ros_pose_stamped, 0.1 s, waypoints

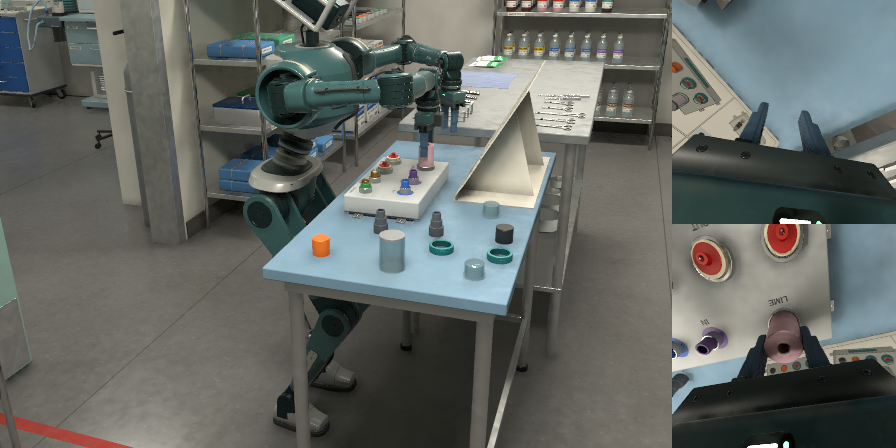R 358 52 111, 0 0 -100, 0 100 0, 44. L 360 318 114, 0 -1 -100, -71 71 -1, 43. Base. Camera 886 -1916 728, -36 85 -38, 93 38 -3
right_pose: {position: {x: 0.3581, y: 0.0516, z: 0.1114}, orientation: {x: -0.001, y: -1.000, z: 0.001, w: 0.000}}
right_gripper: {position: 0.0441}
left_pose: {position: {x: 0.3602, y: 0.3178, z: 0.1142}, orientation: {x: 0.381, y: -0.924, z: 0.004, w: 0.000}}
left_gripper: {position: 0.0431}
base: {forward: 0.0000, left: 0.0000, turn_left: 0.000}

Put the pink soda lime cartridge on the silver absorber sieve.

right_pose: {position: {x: 0.3583, y: 0.0516, z: 0.1120}, orientation: {x: -0.001, y: -1.000, z: 0.001, w: 0.001}}
right_gripper: {position: 0.0551}
left_pose: {position: {x: 0.3596, y: 0.3177, z: 0.1139}, orientation: {x: 0.378, y: -0.926, z: 0.005, w: 0.001}}
base: {forward: -0.0006, left: -0.0008, turn_left: 0.000}
